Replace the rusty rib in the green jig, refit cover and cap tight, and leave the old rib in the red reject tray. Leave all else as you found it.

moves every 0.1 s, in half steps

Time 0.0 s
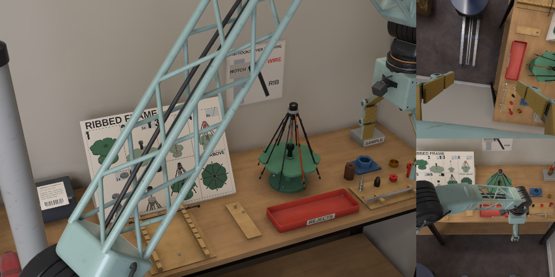C533 R606692517500600500463500593176e535539451

R500500500500500500460
R494496510500508500460
R485492526500522500460
R470486550500538500460
R459480567500554500460
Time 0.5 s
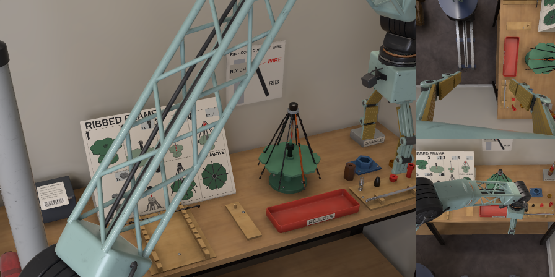C533 R602690524500600500482500598138e533539453

R452476580500562500460
R452476585500566500460
R452478585500566500460
R450476585501568502460
R448476585503568501460
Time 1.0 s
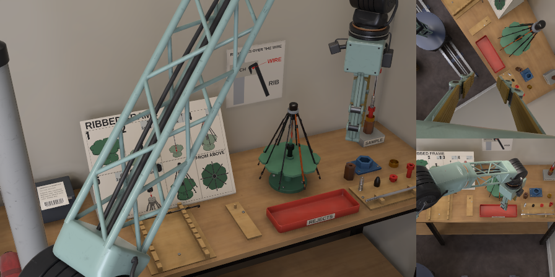C533 R589683545500600499541501591066e525542464

R449476584503568501471
R450480585503568501500
R450484585503568501500
R450490585503566501500
R450490585502566499500
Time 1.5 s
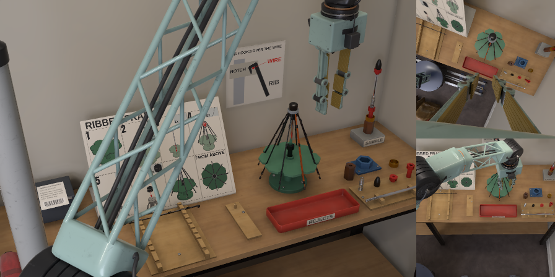C533 R576679567500600499586500551044e518547475

R449494584502568499500
R449502586503568501500
R450504585503566501500
R453508582503562501500
R460508569503552501500
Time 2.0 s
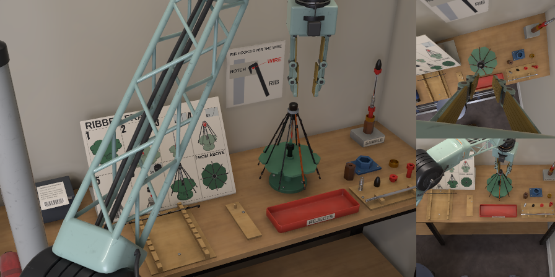C533 R564679589500600499600500494044e513558488

R472508549503538501500
R483506527503522501500
R493502513504510500500
hold
R502498499
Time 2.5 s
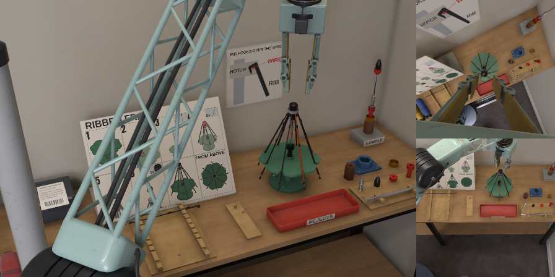C533 R561679594500600500598500480044e511561493

hold
hold
R500502500
R496522502
R492542506
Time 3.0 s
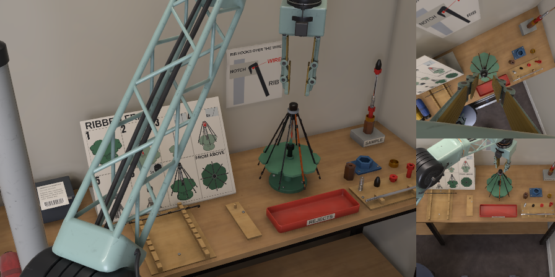C533 R560682594500600500598500480044e511561493

R490552507
R493548504
R496542502500500500500
R498538501
R500522500
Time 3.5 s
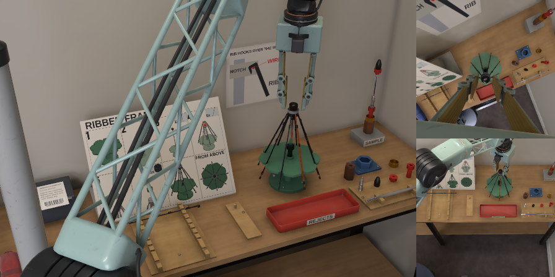C533 R559693595500600500598500480044e511566496

hold
R500498500
R500500500500500500460
R500500500500500500460
R500500500500500500460
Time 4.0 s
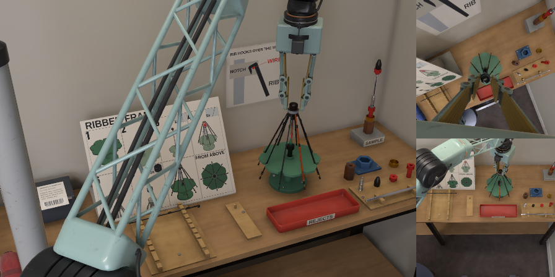C533 R559694595500600500598500480028e511566496

R500500500500500500465
hold
hold
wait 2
R500500500500466500500
R500500500500432500500
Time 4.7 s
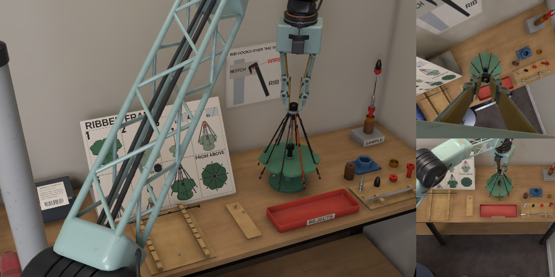C533 R559694595500600500599500488024e511566496

R500500500500414500500
R500500500500416500500
R500500500500416500500
R500500500500416500500
R500500500500414500500
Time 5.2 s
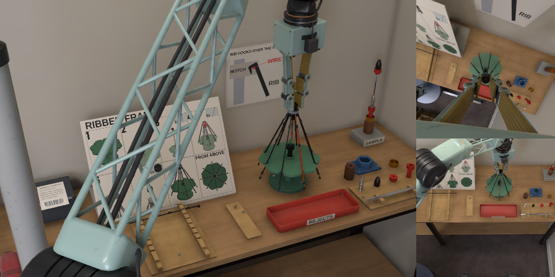C533 R559694595500600500580500560024e511566496

R500500500500414500500
R500500500500416500500
R500500500500416500500
R500500500500416500500
R500500500500414500500
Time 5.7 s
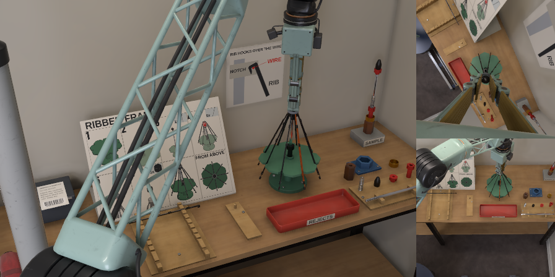C533 R559694595500600500516500599024e511566496

R499500498500414500500
R499500498500416500500
R499500498500416500500
R499500498500416500500
R499500498500416500500
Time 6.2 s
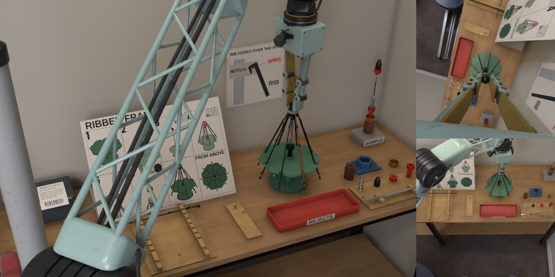C533 R559694595500600500443500582024e511566496

R499500498500414500500
R499500498500414500500
R499500498500414500500
R501500497500416500500
R501500497500416500500
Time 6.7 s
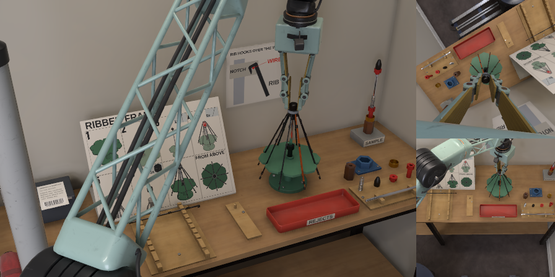C533 R559694596500600500404500527024e511566496

R501500497500416500500
R501500497500416500500
R501500497500416500500
R501500497500416500500
R501500497500414500500
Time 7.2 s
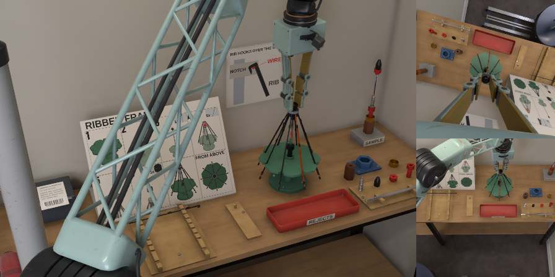C533 R559694596500600501412500453024e511566496

R501500497500414500500
R501500497499416498500
R501500497499416498500
R504500498500416500500
R504500498500416500500
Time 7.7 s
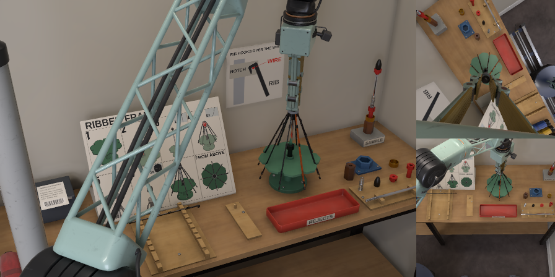C533 R559694595500600500477500403024e511566496

R502500499500416500500
R502500499499414498500
R502500499499416498500
R502500499499416498500
R502500499500416500500
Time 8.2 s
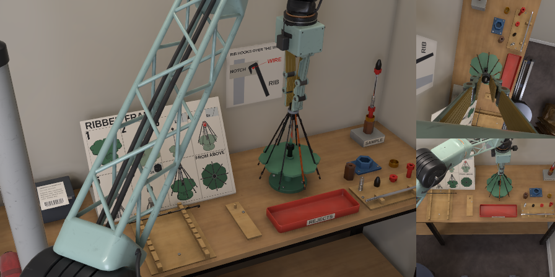C533 R559694595500600500550500413024e511566496

R502500499500424500510
R502500499500456500509
hold
hold
R500500500500510500500
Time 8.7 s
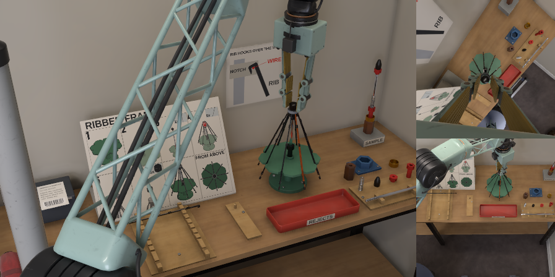C533 R559694595500600500577500436033e512566496

R500500500500540500500
R500500500500570500500
R500500500500584500500
R500500500500586500500
R500500500500586500500
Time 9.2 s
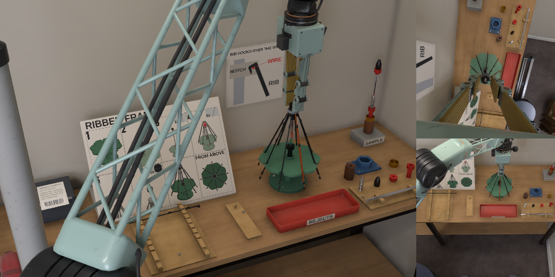C533 R559694595500600500530500405033e512566496

R500500500500586500500
R500500500500584500500
R500500500500584500500
R500500500500584500500
R498500501500586500500
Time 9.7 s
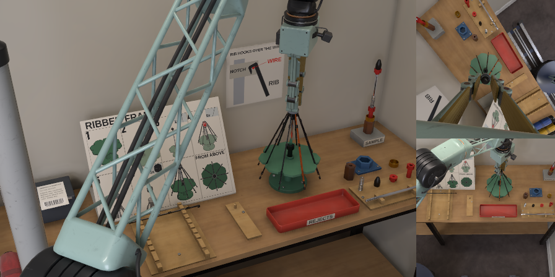C533 R559694595500600500456500410033e511566496

R498500501498586501500
R500500500498584501500
R502500499500586500500
R500500500500586500500
R500498500500584500500
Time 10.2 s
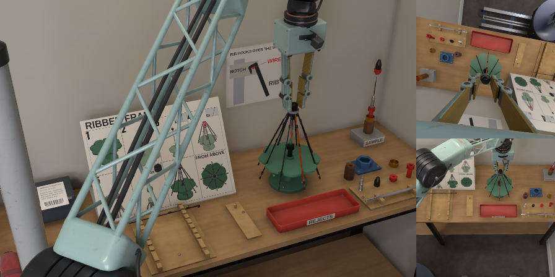C533 R559693595500600500405500467033e511566496

R500500500500584500500
R500500500500584500500
R500500500500584500500
R500502500500584500500
R500500500500586500500
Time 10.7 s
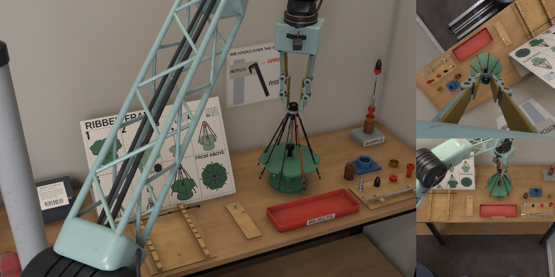C533 R559694595500600500409500542033e511566496

R500498500500586500500
R500500500500584500500
R500500500500584500500
R498500501500584500500
R500500500500586500500
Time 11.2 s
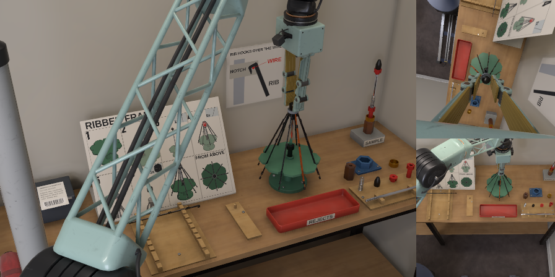C533 R559694595500600500464500593033e511566496

R500500500500586500500
R500500500500584500500
R500500500500584500500
R500500500500586500500
R500500500500586500500
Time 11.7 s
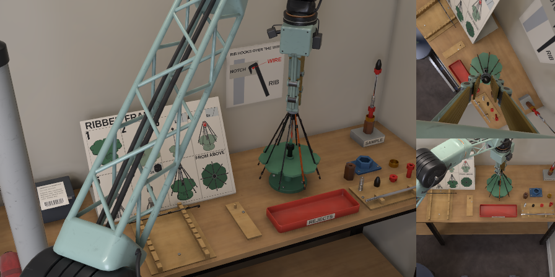C533 R559693595500600500539500592033e511566496

R500502500500570500467
R500500500500538500500
hold
hold
hold
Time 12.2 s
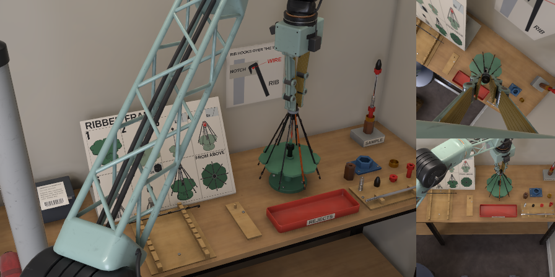C533 R559694595500600500567500575024e511566496

hold
R500500500500484500500
R500500500500452500500
R500500500500424500500
R500500500500416500500
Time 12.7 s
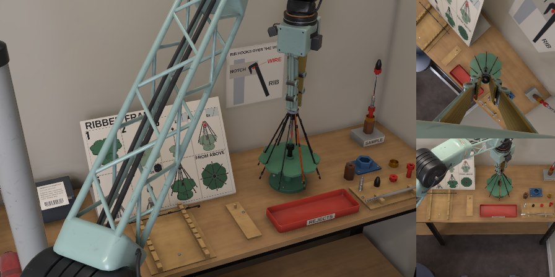C533 R559694595500600500548500588024e511566496

R500500500500414500500
R499500498500414500500
R499500498500414500500
R499500498500416500500
R499500498500416500500
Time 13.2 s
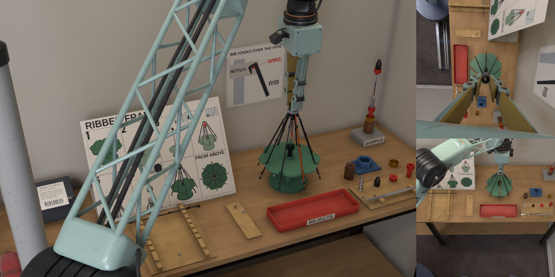C533 R559694595500600500466500594024e511566496

R499500498498416501500
R499500498498414501500
R499500498500416500500
R499500498500416500500
R499500498500414500500
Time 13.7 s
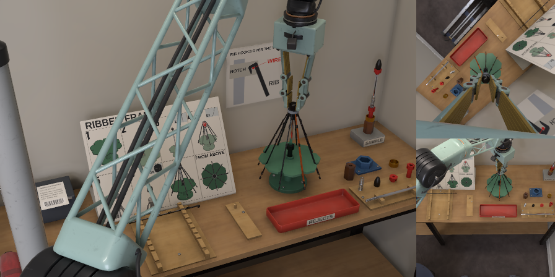C533 R559694596500600500410500544024e511566496

R501500497498414501500
R501500497498414501500
R501500497500416500500
R500500496500416500500
R501500497500416500500
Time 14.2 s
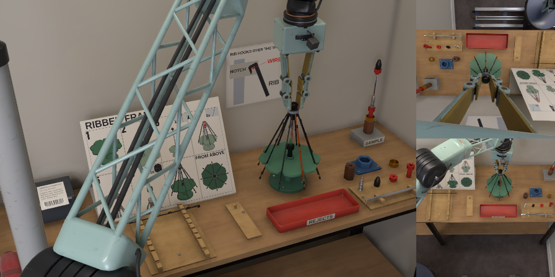C533 R559694596500600500405500469024e511566496

R501500497500414500500
R501500497500414500500
R501500497500416500500
R503500496499416498500
R503500496499416498500
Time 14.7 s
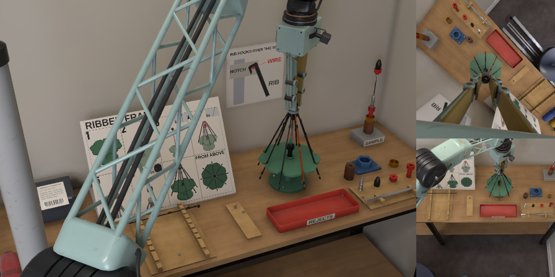C533 R559694596500600500446500416024e511566496

R504500498500414500500
R502500499500414500500
R502500499499414498500
R502500499499416498500
R504500498500416500500
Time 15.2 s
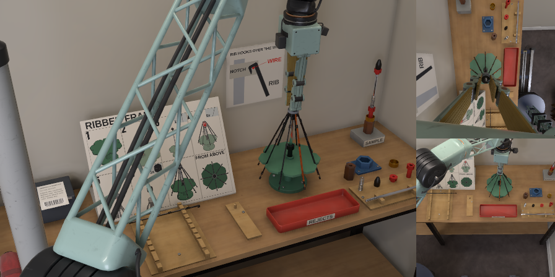C533 R559693595500600500528500404024e511566496

R502500499500416500500
R502500499500416500500
R502500499500436500500
R502500499500468500500
hold
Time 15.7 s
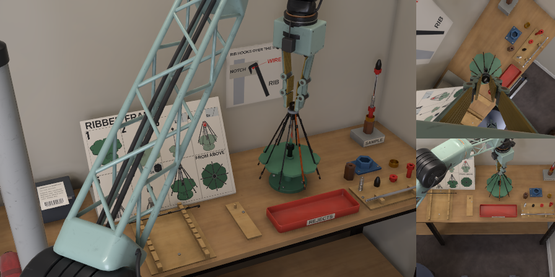C533 R559693595500600500577500436024e511566496

hold
R502500499500502500510
R503500501500502500509
hold
hold
hold
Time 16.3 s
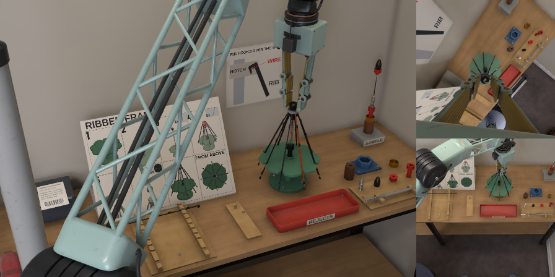C533 R559693595500600500577500436033e512566496

R498498501500522500500
R498500501500554500500
R500500500500578500500
R500500500500586500500
R500500500500586500500
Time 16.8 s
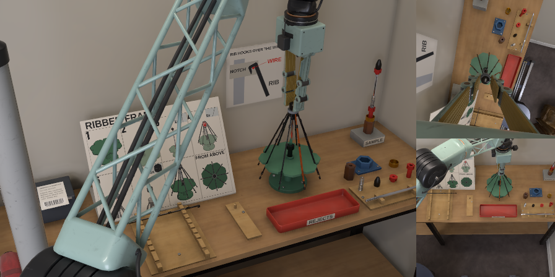C533 R559693595500600500538500408033e512566496

R500500500500584500500
R500500500500584500500
R500500500500586500500
R499500498500586500500
R500500500500584500500
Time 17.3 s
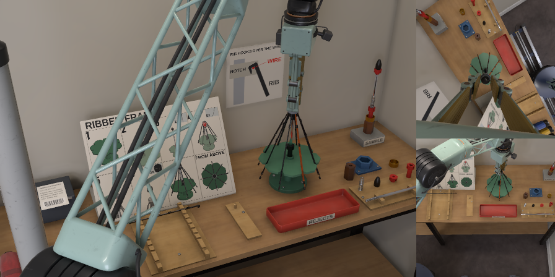C533 R559693595500600500463500407033e511566496

R500498500500584500500
R500500500500584500500
R500500500498584501500
R500500500498586501500
R500500500500586500500
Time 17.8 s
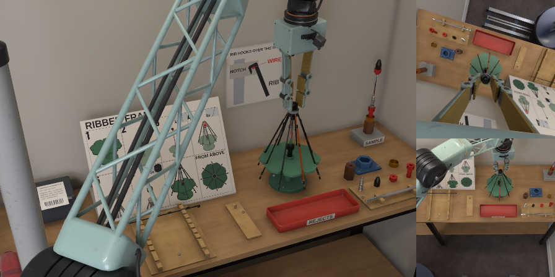C533 R559693595500600500409500458033e511566496

R500500500500586500500
R500500500500584500500
R500502500500584500500
R500500500500584500500
R500498500500584500500
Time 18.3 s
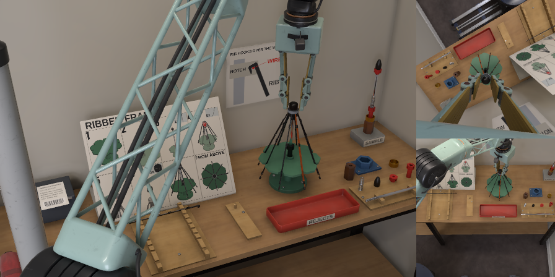C533 R559693595500600500406500533033e511566496

R500500500500586500500
R500500500500586500500
R500500500500584500500
R500500500500584500500
R500500500500586500500
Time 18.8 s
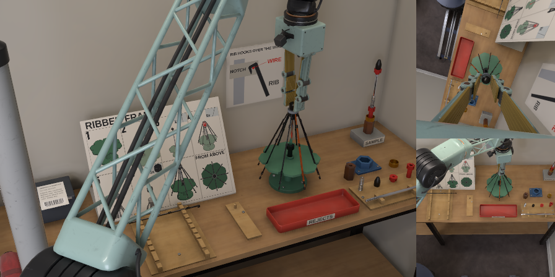C533 R559693595500600500455500589033e511566496

R500500500500586500500
R500500500500584500500
R500500500500584500500
R498500501500584500500
R500500500500584500500
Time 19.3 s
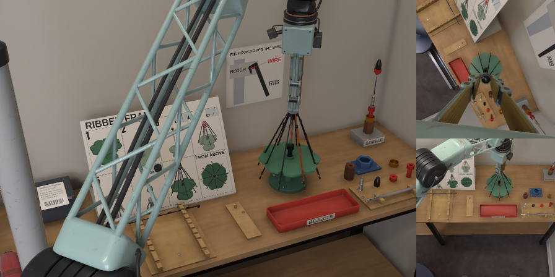C533 R559693595500600500530500595033e511566496

R500500500500584500467
R500500500500558500500
R500500500500524500500
hold
hold
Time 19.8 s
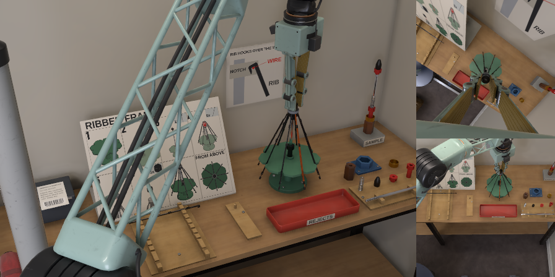C533 R559693595500600500566500575024e511566496

hold
R500500500500498500500
R500500500500472500500
R500500500500440500500
R500500500500420500500
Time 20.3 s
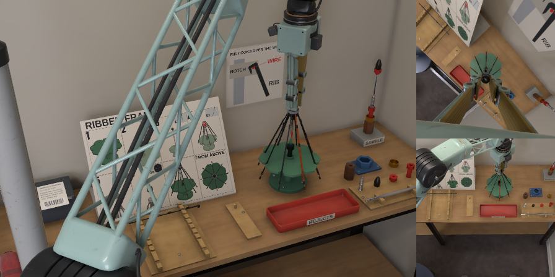C533 R559693595500600500543500590024e511566496

R500500500500414500500
R500500500500414500500
R499500498500416500500
R499500498500416500500
R499500498500416500500
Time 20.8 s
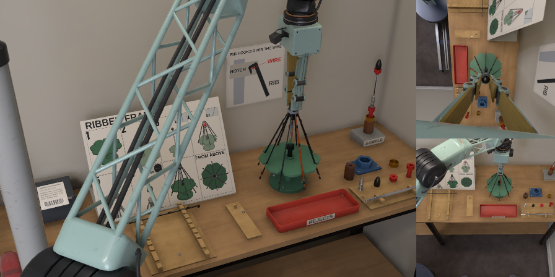C533 R559693595500600500468500595024e511566496

R499500498500414500500
R499500498500414500500
R499500498498414501500
R499500498498414501500
R499500498500416500500
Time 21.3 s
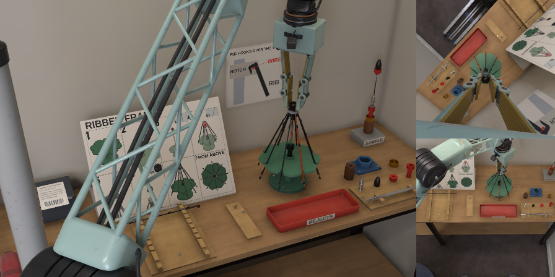C533 R559693596500600500411500545024e511566496

R501500497500416500500
R501500497500416500500
R501500497498414501500
R501500497500416500500
R501500497500414500500
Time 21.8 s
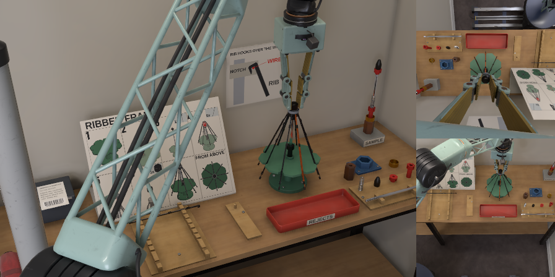C533 R559693596500600501404500471024e511566496

R501500497500416500500
R501500497497414499500
R501500497499414498500
R501500497500414500500
R503500496500416500500
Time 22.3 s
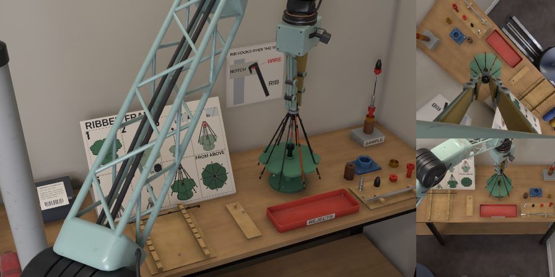C533 R559693595500600500452500412024e511566496

R504500498500416500500
R502500499499416498500
R502500499499416498500
R502500499500414500500
R504500498500414500500
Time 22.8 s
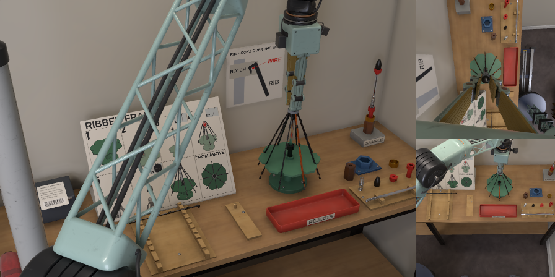C533 R559693595500600500527500404024e511566496

R502500499500416500500
R502500499499416498500
R502500499500420500510
R502500499500450500509
R502500499500482500500
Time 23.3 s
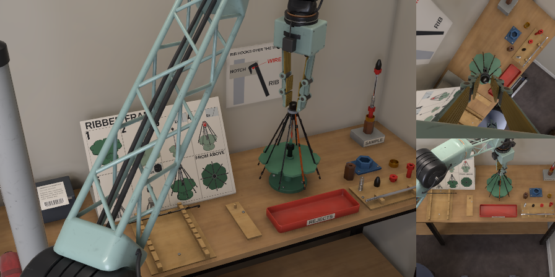C533 R559693595500600500577500436034e512566496

hold
R500500500500506500500
R500500500500534500500
R500500500500566500500
R500500500500584500500
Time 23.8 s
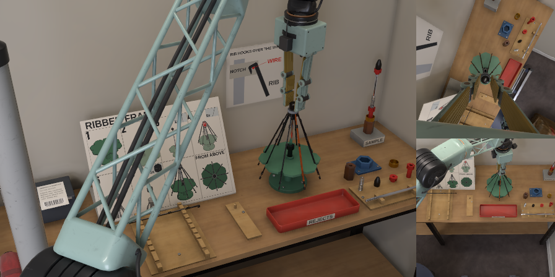C533 R559693595500600500554500416033e511566496

R500500500500586500500
R500500500500586500500
R500500500499586498500
R500500500500584500500
R498500501500584500500
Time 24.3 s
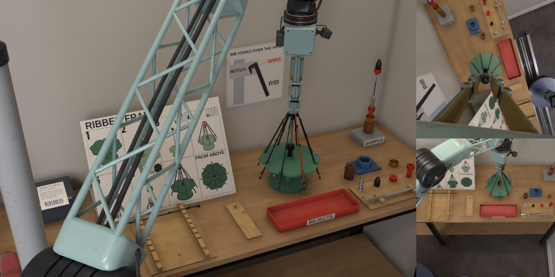C533 R559693595500600500480500402033e511566496

R500498500500584500500
R498500501500586500500
R500500500500584500500
R500500500500586500500
R500500500500586500500
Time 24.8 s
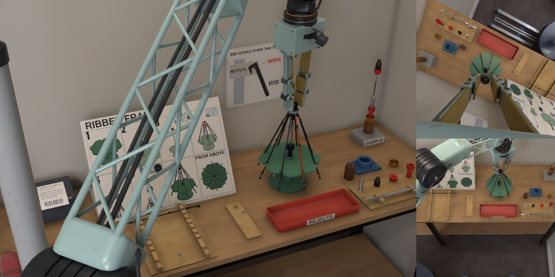C533 R559693595500600500417500444033e511566496

R500500500500584500500
R500500500500584500500
R500500500500586500500
R500500500500586500500
R500500500500584500500
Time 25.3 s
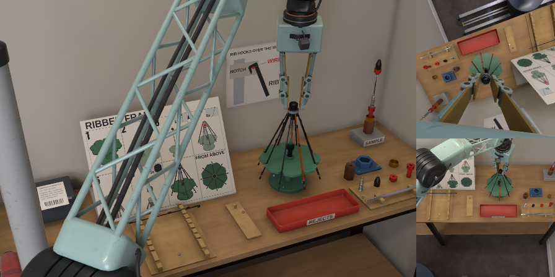C533 R559693595500600500400500510033e511566496

R500500500500584500500
R500500500500584500500
R500500500501584502500
R500500500501586502500
R500500500500586500500
